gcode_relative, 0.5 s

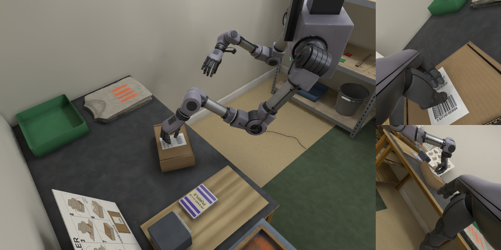R 455 -164 110, 27 38 -88, 17 89 43, 96, tips 15 -12 123, 26 104 125, 5 106 125, -16 106 122, -39 99 105. L 586 352 94, 0 0 -100, -92 -39 0, 16, tips 15 -31 124, 22 -62 125, 5 -63 125, -12 -63 122, -32 -64 110. Base. Camera 316 1134 978, 17 -69 -70, -98 -18 -6

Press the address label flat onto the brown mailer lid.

T2 G91 G1 X-3.9 Y3.2 Z-7.6 A0.0 B0.0 C0.0 S38.5
T2 M100 (thumb) 0.1 11.8 -0.2
T2 M100 (index) 1.4 -15.2 -0.2
T2 M100 (middle) 0.0 -12.4 0.2
T2 M100 (ring) -0.8 -10.9 0.0
T2 M100 (little) -2.2 -9.8 0.0
